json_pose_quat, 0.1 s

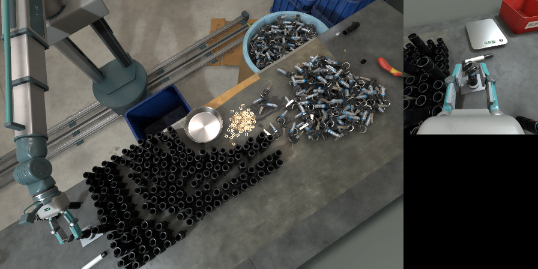R 994 -259 875, 87 -15 -48, -18 -98 -1, 37. Base. Camera 1170 218 1541, -32 7 -94, 52 85 -12
{"arm": {"position": [0.994, -0.259, 0.875], "rotation": [0.041, 0.855, -0.081, 0.510], "gripper": 0.037}, "base": [0.000, 0.000, 0.000]}

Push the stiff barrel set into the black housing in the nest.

{"arm": {"position": [0.994, -0.259, 0.857], "gripper": 0.000}}
